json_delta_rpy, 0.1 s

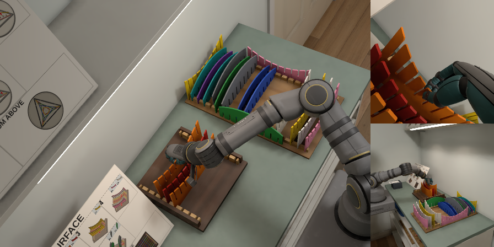R 601 113 120, 19 -7 -98, 98 1 19, 0, tips 13 34 104, 18 46 105, 4 47 105. Base. Camera 10 623 1453, 40 -40 -83, -83 -55 -14

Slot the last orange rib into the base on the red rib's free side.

{"arm": {"position": {"x": 0.0, "y": -0.1, "z": -1.8}, "rotation": {"roll": -0.4, "pitch": -0.4, "yaw": 0.0}}}
